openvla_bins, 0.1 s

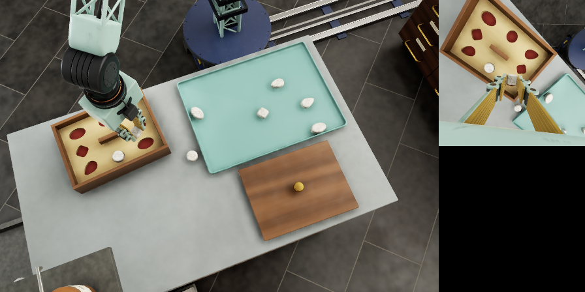R -248 -48 1044, 3 32 95, 56 -79 25, 30. Camera 1083, -2 -33 -94

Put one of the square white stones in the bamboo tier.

110 132 127 128 126 121 35
